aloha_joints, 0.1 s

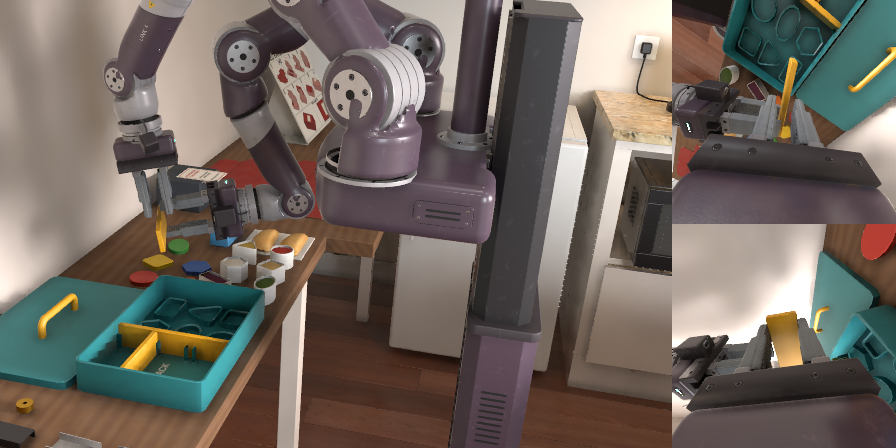R joints -24 66 42 101 2 -109 -89, 434 -34 160, 91 37 -18, -16 -7 -98, 39. L joints -22 41 25 80 9 43 -53, 435 12 197, -18 -4 -98, 91 37 -18, 24. Torso joints 826. Base. Camera -76 1163 669, 16 -92 -37, -98 -20 6
[-0.388, 0.721, 0.429, 1.395, 0.150, 0.751, -0.922, 0.25, -0.412, 1.147, 0.733, 1.770, 0.033, -1.903, -1.559, 0.41, 0.826, 0.000, 0.000, 0.000]

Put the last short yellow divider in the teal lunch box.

[-0.388, 0.741, 0.448, 1.393, 0.163, 0.706, -0.942, 0.25, -0.414, 1.146, 0.733, 1.769, 0.035, -1.903, -1.558, 0.31, 0.826, 0.000, 0.000, 0.000]
